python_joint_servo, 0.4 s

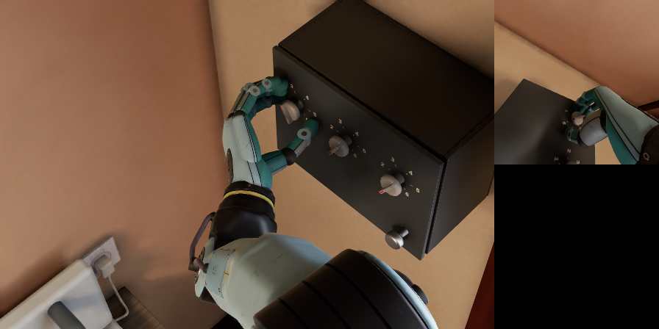R joints 18 35 -15 113 -131 67 82, 680 -550 1231, -35 -94 -2, 92 -35 21, 40, tips 16 20 124, 21 76 125, 4 76 125, -12 74 122, -28 76 109. Torso joints 732. Camera 395 62 2014, 31 -52 -80, -90 -43 -6
arm.servo_j([0.321, 0.611, -0.260, 1.969, -2.292, 1.176, 1.432])
arm.gripper.move(0.040)
arm.move_thumb(0.016, 0.020, 0.124)
arm.move_index(0.021, 0.076, 0.125)
arm.move_middle(0.004, 0.076, 0.125)
arm.move_ring(-0.012, 0.074, 0.122)
arm.move_little(-0.028, 0.076, 0.109)
torso.move(0.732)

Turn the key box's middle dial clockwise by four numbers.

arm.servo_j([0.305, 0.609, -0.259, 1.971, -2.280, 1.191, 1.417])
arm.gripper.move(0.039)
arm.move_thumb(0.015, 0.020, 0.124)
arm.move_index(0.021, 0.074, 0.125)
arm.move_middle(0.004, 0.075, 0.125)
